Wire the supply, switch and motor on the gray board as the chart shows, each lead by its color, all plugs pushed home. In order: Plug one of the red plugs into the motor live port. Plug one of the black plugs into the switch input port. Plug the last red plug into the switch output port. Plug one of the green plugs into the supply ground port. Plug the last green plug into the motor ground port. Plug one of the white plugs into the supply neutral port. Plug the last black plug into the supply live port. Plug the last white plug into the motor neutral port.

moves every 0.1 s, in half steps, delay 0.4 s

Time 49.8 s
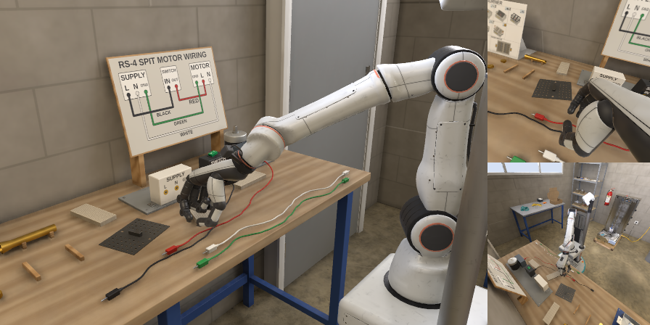C521 R467632479472591468426500567007t524546655i525587657m509562605r486557594l470556585e607537467

hold
hold
hold
R484502475500502500500t500503499i500498499
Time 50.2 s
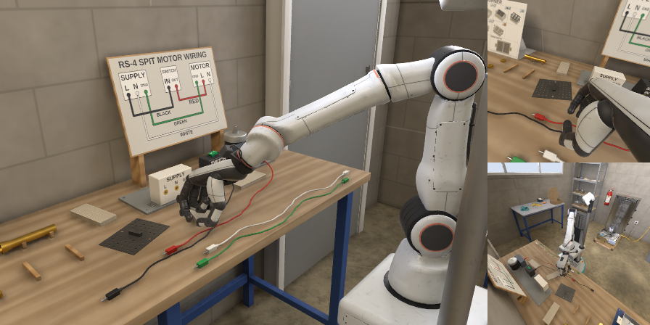C521 R466632479472591469426500567007t524546655i525587657m509562605r486557594l470556585e607537467

R467508450t501505498i501496498m500500497r500500497l500500497
R453514426t500502499i500499499m499500500r499500500l501500500
R447514418t500502499i500498499m500500499r500500499l501500499
R445516420t500503499i500497499m500500495r500500496l501501496
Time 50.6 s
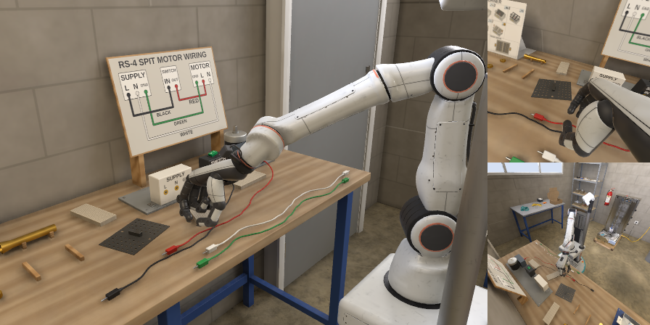C521 R466632479472591469426500567007t524546655i525587657m509562605r486557594l470556585e607537467

R450518429m500500495r500500496l501500496
R466522451t500498502i500501502m500500503r500500503l500499502
R478524467m500500503r500500503
R489522485m500500503r500500503l500500503
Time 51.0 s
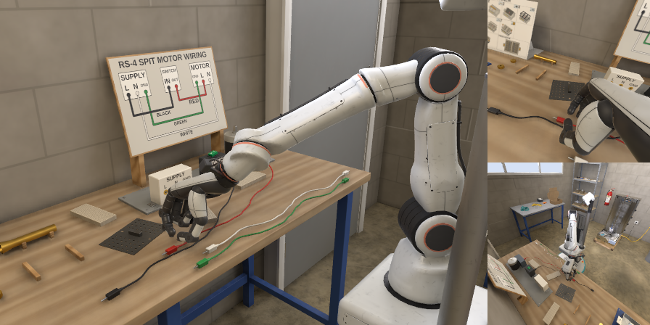C521 R455635464472591469427501568002t524550653i525584655m509562604r486557592l470556583e597538466

R497518492i500501500m500500502r500500501l500500501
R504510495
R509504492
R519502487
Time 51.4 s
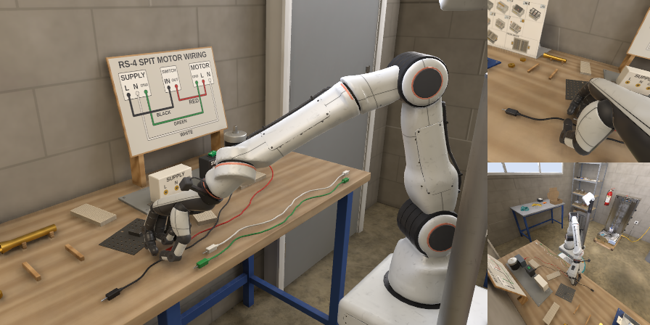C521 R448641454472591469427501568002t524550655i526584657m509562603r486557593l470555584e587540464

R529502485i499500500
R536502489t499498501
R540502497
R539504507
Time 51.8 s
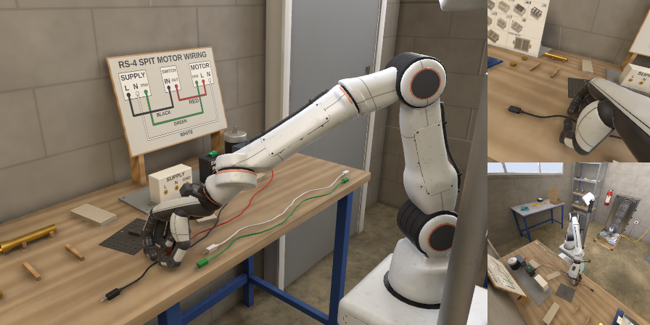C521 R449642452472591469427500568002t525550654i526585657m509561605r486557593l470555584e586540464

R536504513
R528500514r500501500
R518492513t500495500i500502500
R507478517t499493500i499505500r499501501
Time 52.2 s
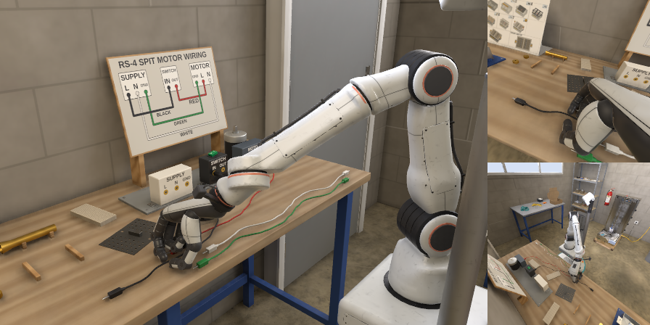C521 R455642450471591469427500568003t524549655i525585657m509561605r486557594l470555584e591539464

R501464523t500495500
R503460542t500499500i500502500
R504466565r500499500
R505476573
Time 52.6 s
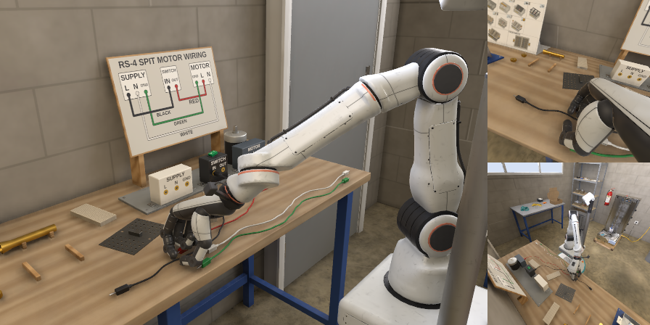C521 R460641453472591469427500568007t524546655i525586657m509562605r486557594l470555585e597538465

R503484569t500501500
R501490544
hold
hold
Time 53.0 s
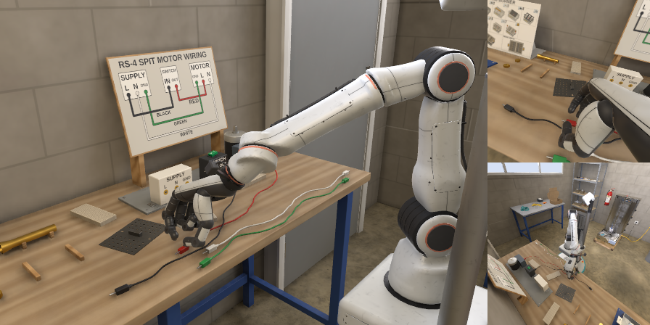C521 R460634463472591469427501568011t524543655i525589657m509562605r485557594l469555585e601537466

R503498500
hold
hold
R506514484500498500500t500502500i500498500
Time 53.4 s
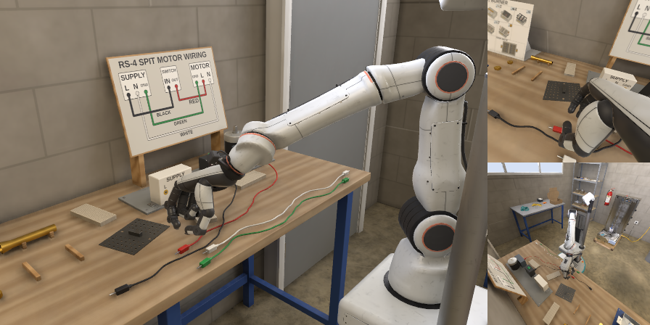C521 R460633471472591468426501568010t524544655i525589657m509562605r485557594l469555585e602537467

R508528470500494500500t500502499i500497499m500500499r500500499l501500499
R507532471500494500500t500501500i500499500m499500500l501500500
R505528483
R504524493m500500501
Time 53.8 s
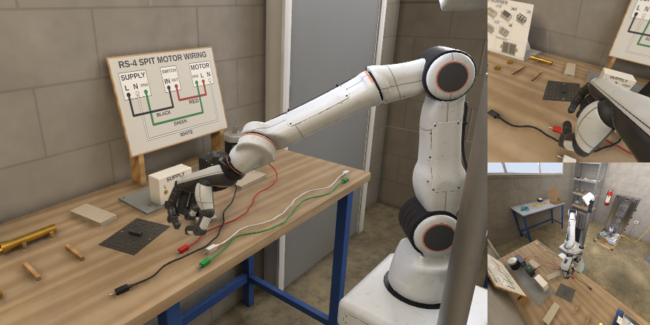C521 R460633470472591469426500568010t524544655i525589657m509562605r485557594l469555585e602537467

R504520495
R504512498
hold
R502500501
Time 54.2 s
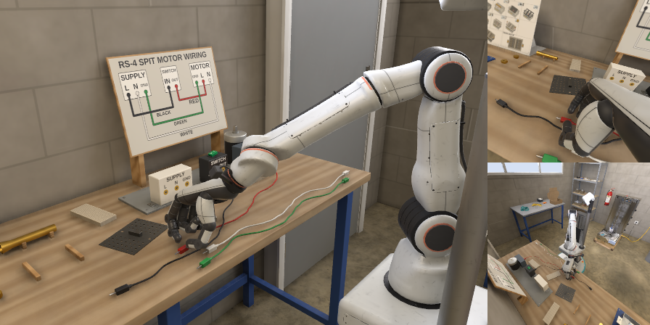C521 R461639465473591468424500565008t524546655i525588657m508561605r486557594l470555584e600537467

Rt500502500i500497500
Rt500504500i500495500
Ri500495500
Rt500504501i501495500
Ri501495500
Rt500503500i501494500
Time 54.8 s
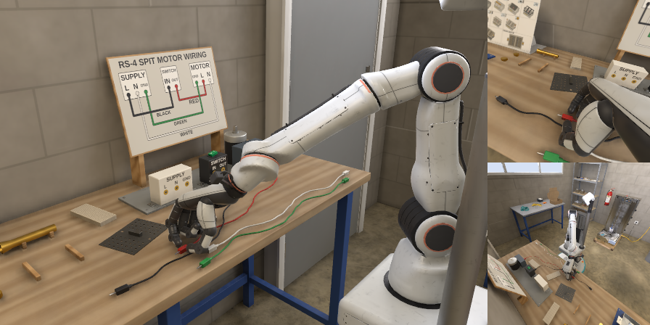C521 R462642465473591468424501565007t524546654i525587657m509561605r486557594l470555584e599537466

Rt500499499i500499499
Rt499502498i500497498m500500499
Rt500505498i501495497m500500496r500501496l500501497
Rt500507498i501493497m500499495r500500496l501501496
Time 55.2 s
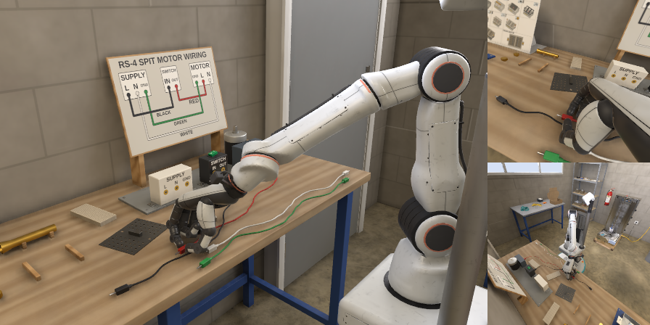C521 R462642464473591468424501565000t525550655i526581657m509561605r486557594l470555584e599537466

Rm500500495r500500496
Rm500500495r500500496l501501496
Rm500500495r500501496
Rm500500496r500501496l501501497
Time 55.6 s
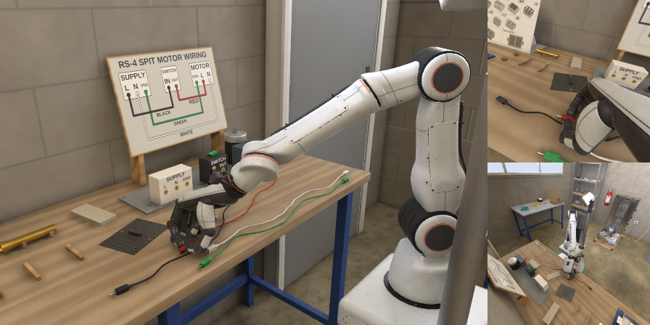C521 R462642464473591468424501565000t525550654i526579656m509561604r486557593l470555584e599537467

Rm500500496r500501496l500501497
Rm500500496r500501496l500501497
hold
R500496503m500501497r500501497l500501497
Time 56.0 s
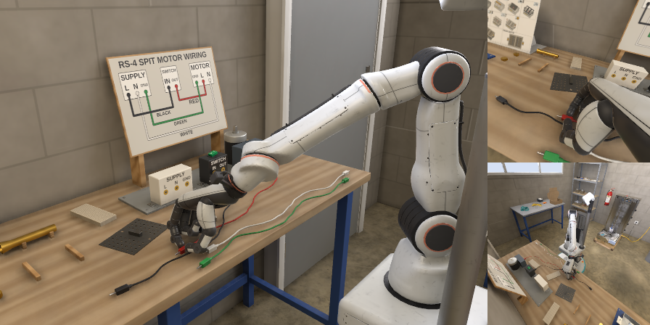C521 R462642465473591468424501565000t525551654i526579657m509561597r486557587l470557578e599537467

R496496505
R492496509m500502498r499502498l500501498
R489498512
R489498512
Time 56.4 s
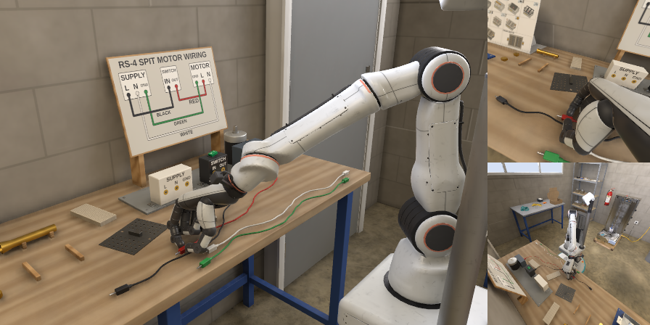C521 R462642465473591468424501565000t525551654i526579657m509561592r486558583l469558575e599537466

R491500511
R495500506
hold
hold
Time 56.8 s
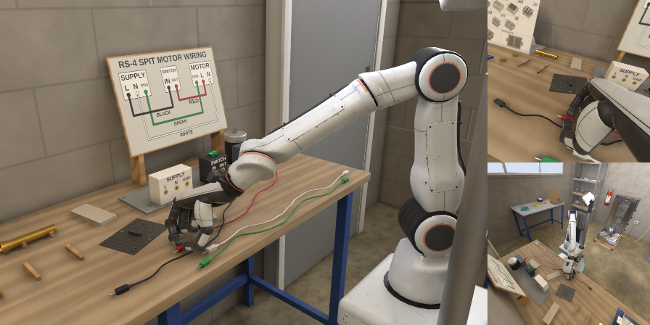C521 R460641466473591468424501565000t525551654i526579657m509563589r486560580l469559572e597538467

Rt500505498i501495498r500501499
Rt500502499i500498499
Rt500499500i500501500r500499500
Rt500498500r500499500
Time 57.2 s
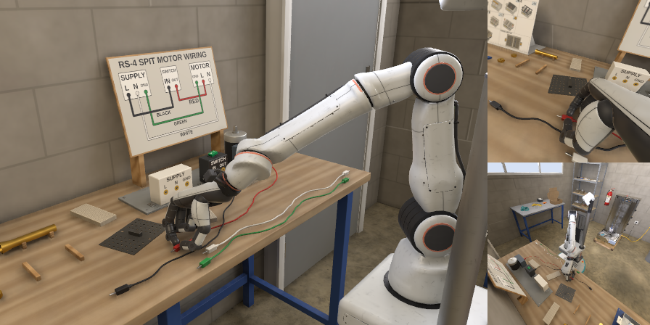C521 R458642467473591468424501565000t525551654i526579657m509564589r485560580l469559572e596538467

Rt500498500i500502500
Rt500497500i500502500
Rt500495500i499507500m500499502r500500502l500499502
Rt500497500m500499508r500499505
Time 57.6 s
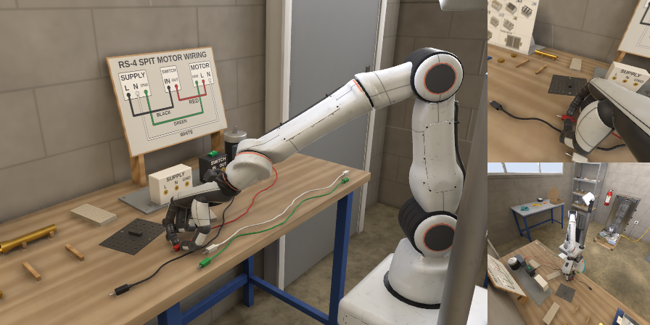C521 R458642467473591468424501565000t525550654i526580657m509564589r486560580l469559572e596538467

Rt500499500m500499508l501497507
Rt500501500m499500509r500498509l501499504
Rm499500508l501498507
R500500500m500500503r500499506l501499506
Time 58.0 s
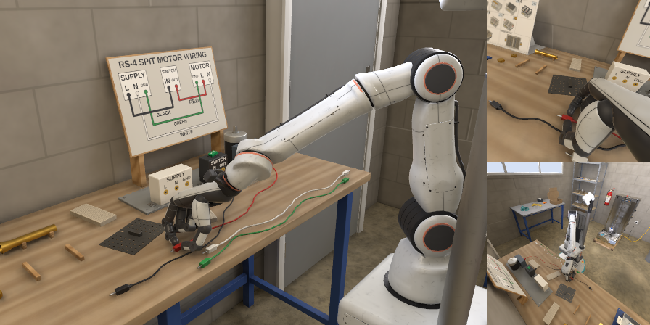C521 R458642467473591468424501565006t525546654i526583657m509563590r486560580l469559572e596538467

Rm500500503r500500503l501499505
R503502500m500500503r500500503
R504504501l500500501
R504506501r500500501
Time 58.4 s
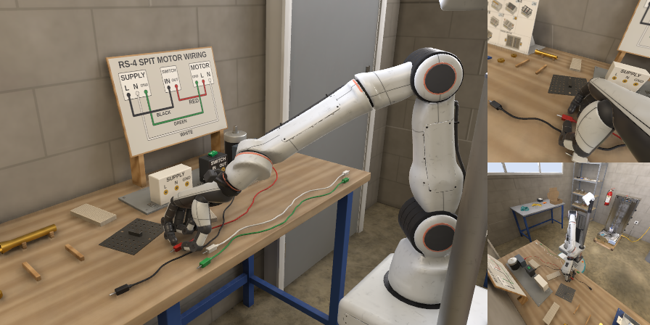C521 R458642467473591468424501565008t524546654i525588657m509562601r486557590l469557579e596538467

R502508501
Ri500499500
hold
Rt499504501i500495501
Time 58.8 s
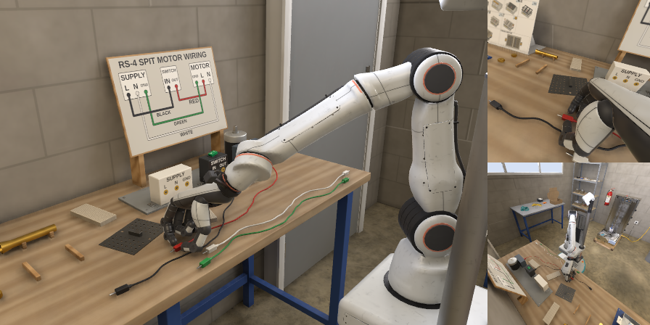C521 R458642467473591468424500565008t525546654i525588657m509562605r486557594l470556584e595538467

hold
Ri500496500
Rt500503500i501495500
Ri501495500
Rt499503500i500495500
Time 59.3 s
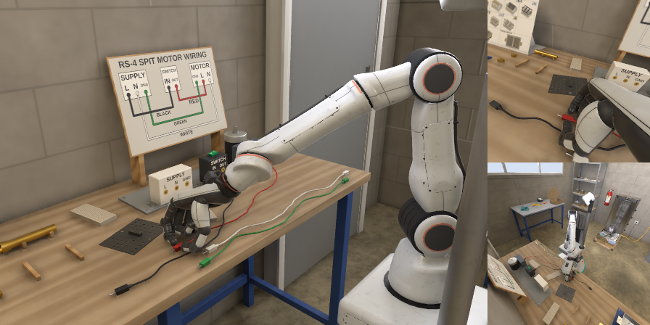C521 R458642467473591468424500565006t525546654i525586656m509562605r486557594l469556584e595538467

Rt500501499i500498499r500500499
Rt500506498i501494497m500500496r500501496l501500497
R504506501t501510496i502490495r500500496l501501496
Rt501511496i502490495m500500495r500500496
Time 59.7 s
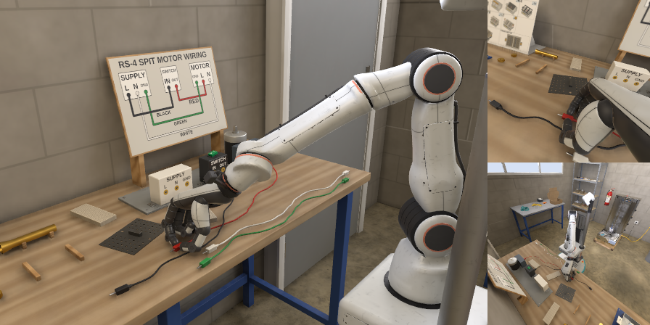C521 R458642467473591468424500565000t525550654i526580657m509562605r486557594l469556584e595538467

Rt500510496m500500495r500500496l501501496
Rr500500496
R502504501m500500496r500501496l501501497
Rm500500496r500501496l500501497
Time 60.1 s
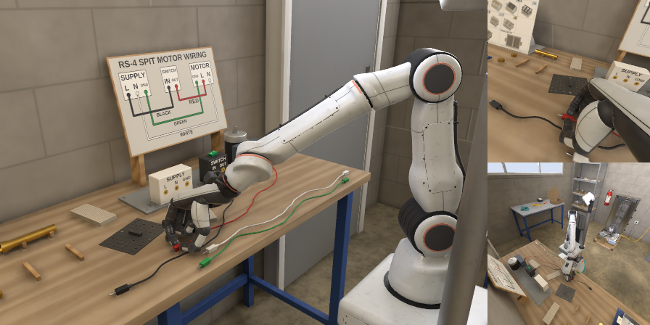C521 R458643467473591468424500565000t525551654i526579656m509562602r486558591l470556582e595538467

hold
Rm500500496r499501496l500501497
hold
Rm500501497r499501497l500501498
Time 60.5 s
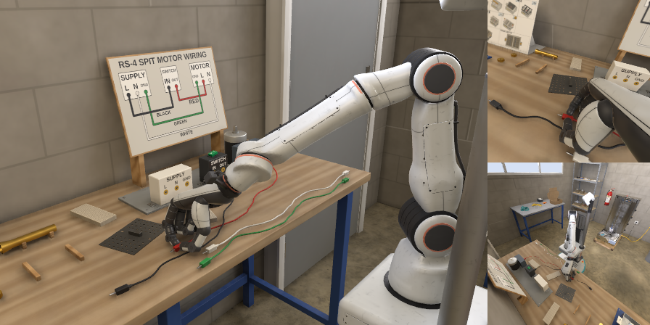C521 R458643467473591468424501566000t525551654i527579656m509562597r486557586l470557577e595538467

hold
Rm500502498r500502498l500501499
hold
R503494503
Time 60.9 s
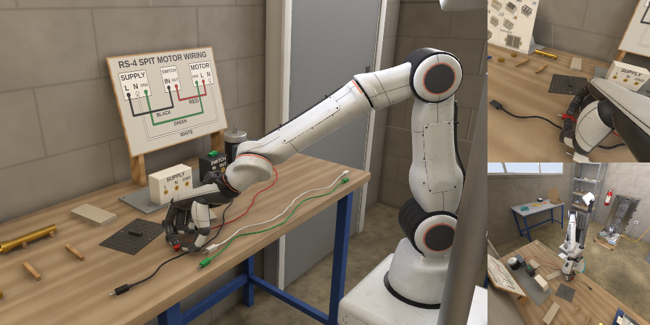C521 R458643467473591468424501566000t525551654i527579656m509562592r486559581l469559574e595538467

R505478507
R510456519498508499500t501508497i501491496r500501500
R520440541497522497500t500505498i500494497r500501499
R529442558495530496500t500505499i500495498
R534454567495528496500t500506498i501494497
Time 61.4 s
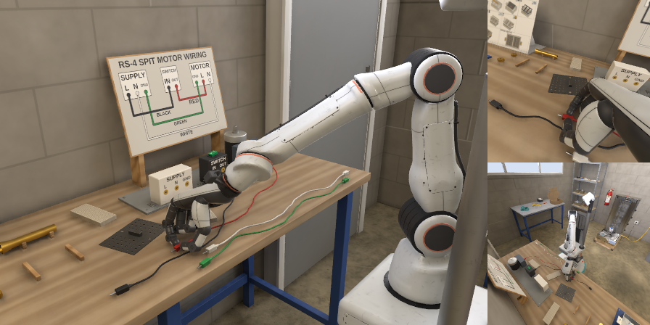C521 R458642467473591468424501566000t525551654i527579656m509564589r486560579l469560572e595538467

R534468567495530496500t501507497i501493496r499500500
R528482559495534496500t502508497i502492496
R528492556497536495500t502509496i502491495
R531496565495536496500t501510496i502490495
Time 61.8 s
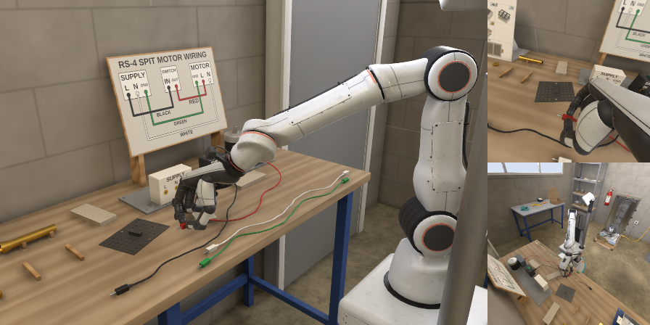C521 R463631477470590470436504577000t524551654i526579657m509564589r486561579l469560572e603537467

R536496574495538496500
R537498573495538496500t501510496
R536498574494538498500
R537498573494538498500
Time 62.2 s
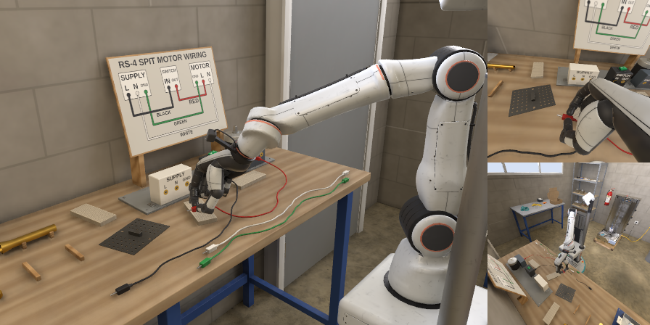C521 R469627490465590474457509590000t525551654i526579657m509564589r485561579l469560572e607537466

R537498573494538498500
R536498571494538498500
R534498573494538498500
R536498574496538499500
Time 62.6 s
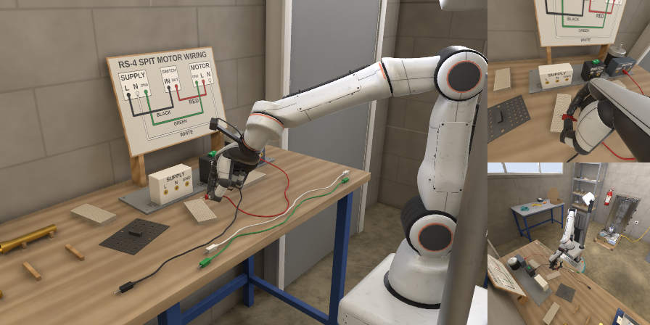C521 R476627506460589480483514598000t524551654i526579657m509564589r485561579l469560572e609537466

R536498574496538499500
R536498574494538500500
R534496570494538500500
R533498566494538500500
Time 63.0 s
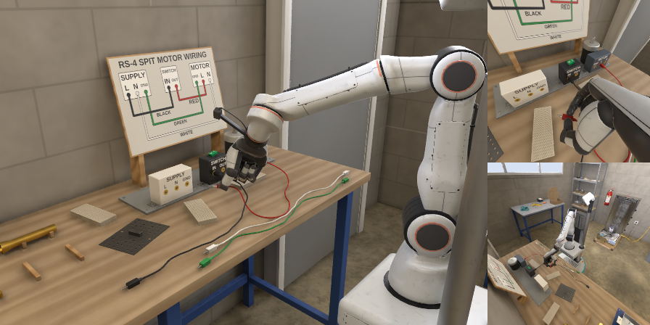C521 R483626521456589487511520597000t524551654i526579657m509564589r485561579l469560572e608537466

R525500557496538502500
R518502546495540503500
R509510548496536502500
R500522567496530502500
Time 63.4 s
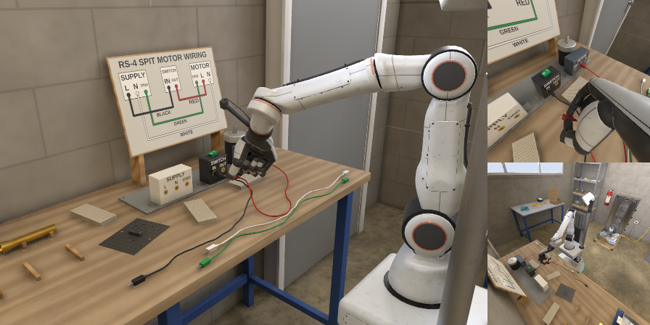C521 R490626537453588495536525590000t524551654i526579657m509564589r485561579l469560572e605537468

R489532570499524502500
R478532555499518502500
R479522532499512502500
R491510513
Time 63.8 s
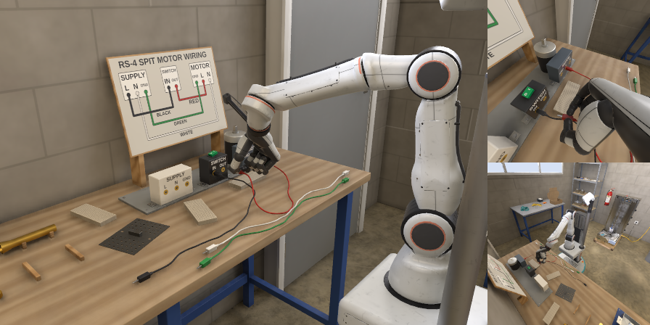C521 R493627549451587504558529576000t524551654i526579657m509564589r485561579l469560572e599538471

hold
Rt502508496i502491495
Rt501505498i501494497
R501498498t501504499i500495498
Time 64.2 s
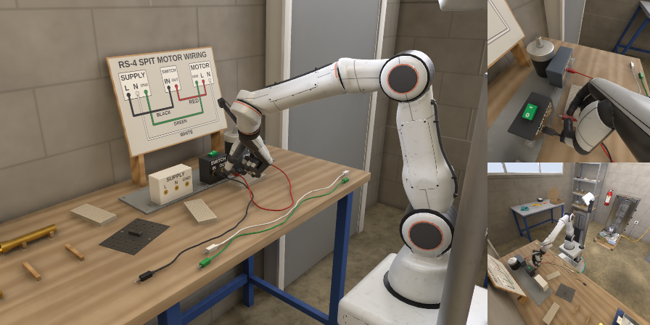C521 R489633559451587508567531567000t524551654i526579657m509564589r485561579l469560572e588540478

hold
hold
Ri501495497
R501496498
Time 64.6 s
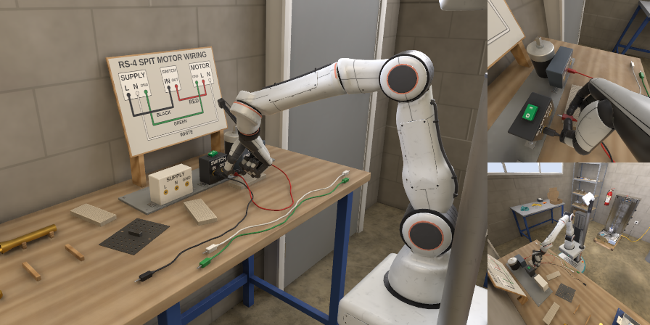C521 R489633559451586509567531568000t525551654i526579657m509564589r485561579l469560572e588540478

hold
hold
hold
hold
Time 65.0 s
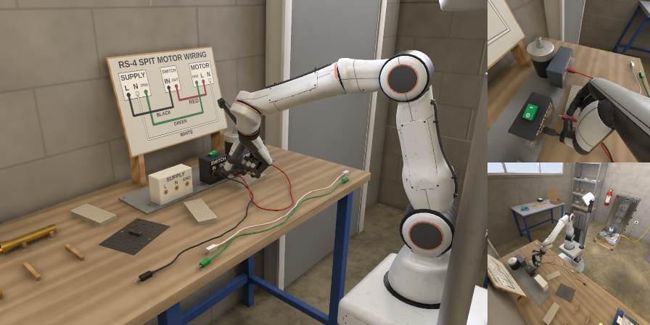C521 R489633559451586509567531568000t525551655i526579657m509564589r485561579l469560572e588540478

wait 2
R499498504
R492498509
R489498512
R491498511
R492500509
R492498509
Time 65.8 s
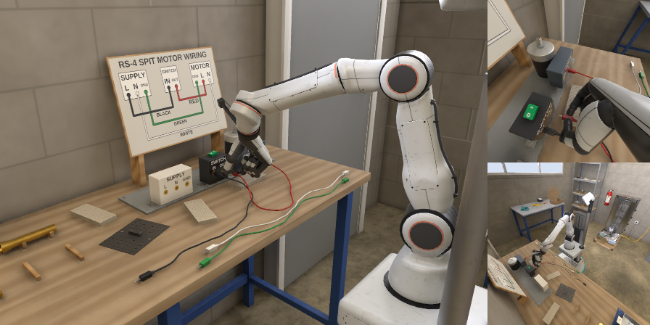C521 R489633559451586509567531568000t525551655i526579657m509564589r485561579l469560572e587540478

R493498508
R496498507
hold
Rt501505498
